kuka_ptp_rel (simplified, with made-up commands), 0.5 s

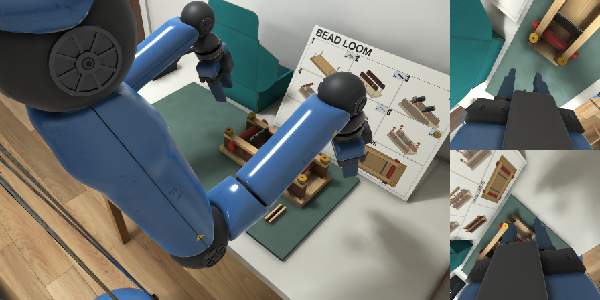R joints 7 10 108 0 -97 35, 553 -276 165, 36 -5 -93, -63 -75 -20, 40. L joints -13 16 99 -1 -98 -54, 571 102 155, 28 -6 -96, -89 -39 -24, 40. Torso joints 785. Base. Camera -16 -481 734, 51 51 -69, 70 -72 -1

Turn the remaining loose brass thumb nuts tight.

L: PTP_REL {A1 1.70, A2 -3.21, A3 5.21, A4 0.66, A5 1.23, A6 16.48}
